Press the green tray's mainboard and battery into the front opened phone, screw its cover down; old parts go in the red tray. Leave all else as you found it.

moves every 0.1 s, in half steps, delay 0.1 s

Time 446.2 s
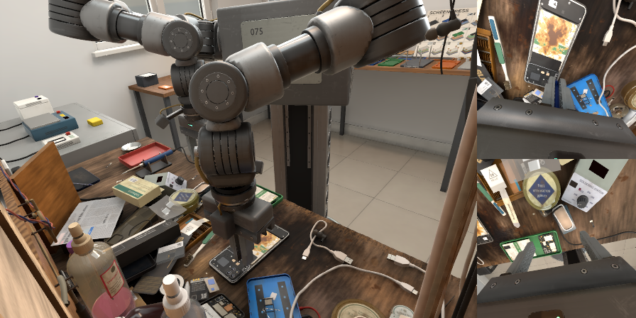C528 R471586409500600500432500573088e416493419 L492598340500600500575500433008e547509356

L501498501500614500500
L500500500500618500500
L500500500500618500500
L500498500500618500500
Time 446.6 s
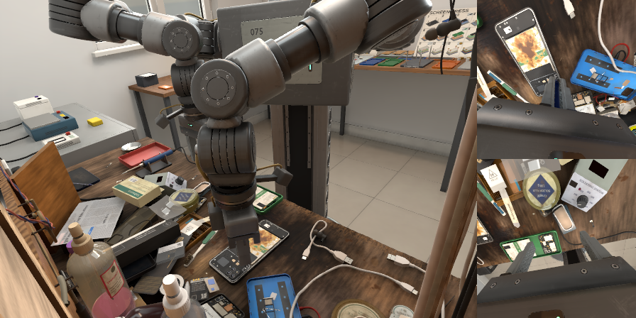C528 R471586409500600500432500573088e416493419 L492598340500600500495500400008e546503358

L500498500500620500500
L500498500500618500500e493486507
L501500501500618500500e496500502
L500500500500618500500e501504499
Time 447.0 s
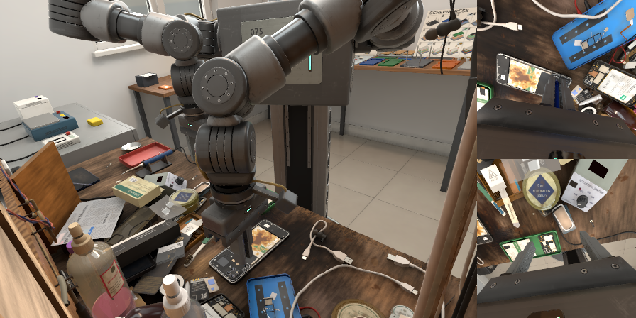C528 R471586409500600500432500573088e416493419 L492598341500600500422500438008e545500359

L501500499500618500500e500500500
L500500500500618500500e499496501
L500500500500620500500e500500500
L500500500499620501500e501500499
